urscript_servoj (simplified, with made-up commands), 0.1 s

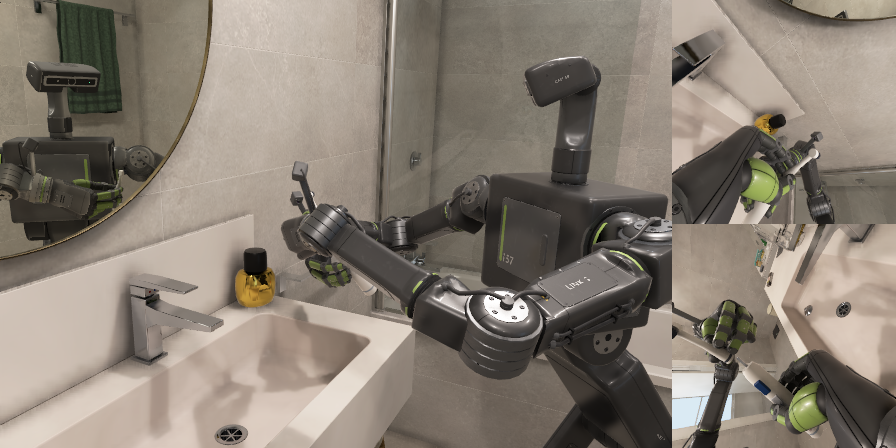R joints 23 58 -17 104 133 -72 51, 389 -182 178, -48 87 10, 72 46 -53, 21, tips 15 28 124, 21 64 126, 3 64 125, -12 63 122, -28 61 110. L joints 78 14 -68 80 -57 47 -119, 452 -174 269, -65 -76 -3, -70 58 42, 5, tips 16 -36 124, 24 -56 125, 6 -56 125, -10 -43 56, -22 -42 51. Torso joints 409. Camera 733 794 509, -30 -92 -24, -95 31 2
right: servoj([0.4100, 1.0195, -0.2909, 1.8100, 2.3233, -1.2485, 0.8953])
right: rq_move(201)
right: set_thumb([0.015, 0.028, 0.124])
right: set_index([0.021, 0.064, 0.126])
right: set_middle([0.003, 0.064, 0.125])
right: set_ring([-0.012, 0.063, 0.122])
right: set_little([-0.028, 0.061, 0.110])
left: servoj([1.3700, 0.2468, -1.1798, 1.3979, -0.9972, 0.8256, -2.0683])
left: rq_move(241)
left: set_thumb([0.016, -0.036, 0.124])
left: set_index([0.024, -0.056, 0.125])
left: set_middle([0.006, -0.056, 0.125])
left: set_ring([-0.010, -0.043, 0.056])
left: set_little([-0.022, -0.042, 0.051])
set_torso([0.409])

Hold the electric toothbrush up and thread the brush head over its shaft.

right: rq_move(240)
right: set_thumb([0.016, 0.042, 0.120])
right: set_index([0.021, 0.057, 0.123])
right: set_middle([0.004, 0.059, 0.123])
right: set_ring([-0.012, 0.061, 0.121])
left: servoj([1.3755, 0.2663, -1.1962, 1.4298, -1.0190, 0.8010, -2.0378])
left: rq_move(255)
left: set_thumb([0.017, -0.048, 0.120])
left: set_index([0.022, -0.050, 0.123])
left: set_middle([0.006, -0.050, 0.122])
left: set_ring([-0.011, -0.043, 0.056])
